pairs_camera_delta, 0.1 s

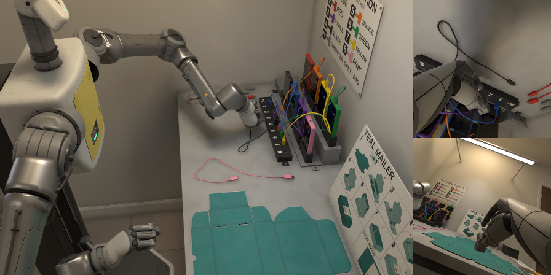R -139 277 1109, 83 6 55, 43 -70 -57, 9, tips 17 33 122, 18 68 124, 7 47 81, -11 44 71. L 202 -104 1585, 52 -31 80, -22 -95 -22, 7, tips 17 -34 122, 18 -67 124, 7 -46 80, -11 -43 71. Base. Camera 1025, -4 -76 -65

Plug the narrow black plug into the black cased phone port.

R: position x=+0 y=+0 z=+0 rotation rx=+0.0 ry=-0.1 rz=+0.0 thumb thumb_x=+0 thumb_y=+0 thumb_z=+0 index index_x=+0 index_y=+0 index_z=+0 middle middle_x=+0 middle_y=+0 middle_z=+0 ring ring_x=+0 ring_y=+0 ring_z=+0 | L: position x=-2 y=-2 z=+6 rotation rx=+4.5 ry=-6.3 rz=+14.0 thumb thumb_x=+0 thumb_y=+1 thumb_z=+1 index index_x=+0 index_y=+0 index_z=+0 middle middle_x=+0 middle_y=+0 middle_z=-1 ring ring_x=+0 ring_y=+0 ring_z=+0
